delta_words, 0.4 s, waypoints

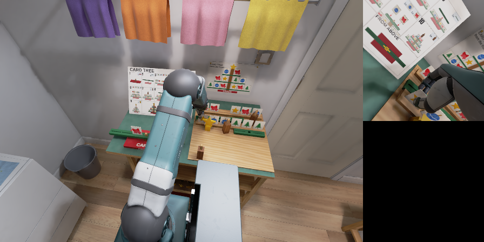R 116 728 725, 12 99 -2, 18 0 98, 19, tips 15 30 124, 21 64 125, 4 64 125. Base. Head -80 47. Camera 1650, 0 73 68, 100 0 0

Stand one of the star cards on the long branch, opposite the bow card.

R down 4 near 1 close 4t500503500i501496500m500496500 B500500500
